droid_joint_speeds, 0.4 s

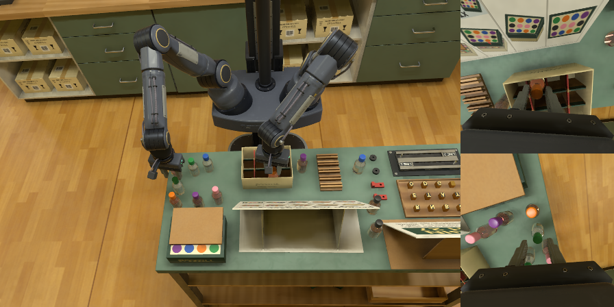R joints 22 23 12 95 -28 61 13, 460 -345 131, 0 0 -100, -19 -98 0, 40. L joints -22 41 11 99 -30 56 36, 430 15 97, 0 1 -100, -26 -97 -1, 33. Torso joints 502. Base. Camera 1120 -7 1255, -55 -10 -83, -2 99 -10

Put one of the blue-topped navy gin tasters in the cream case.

[0.00, 0.00, 0.00, 0.00, 0.00, 0.00, 0.00, 0.63, -0.03, -0.06, 0.03, -0.05, 0.05, 0.12, -0.03, 0.64, 0.000, 0.000, 0.000, 0.000]
